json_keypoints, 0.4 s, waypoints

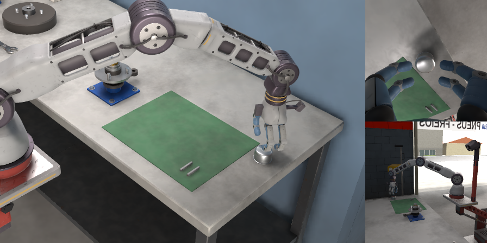R 867 -420 64, -1 0 -100, -56 -83 0, 50, tips 18 -33 132, 18 33 132, -18 33 132, -18 -33 132. Base. Camera -210 -1051 1049, 59 53 -61, 70 -72 5
{"arm": {"points": [867.6, -420.1, 183.8, 886.4, -390.9, 63.8, 847.1, -448.6, 63.9], "thumb": [18.3, -32.8, 131.8], "index": [18.4, 33.1, 132.1], "middle": [-18.4, 32.5, 131.9], "ring": [-18.4, -32.5, 131.5]}, "base": [0.0, 0.0, 0.000]}

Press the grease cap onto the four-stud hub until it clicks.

{"arm": {"points": [868.0, -419.2, 180.0, 887.3, -390.2, 59.9, 847.8, -448.3, 60.1], "thumb": [18.3, -32.3, 131.0], "index": [18.4, 33.5, 131.9], "middle": [-18.4, 32.2, 131.4], "ring": [-18.4, -32.2, 131.1]}}
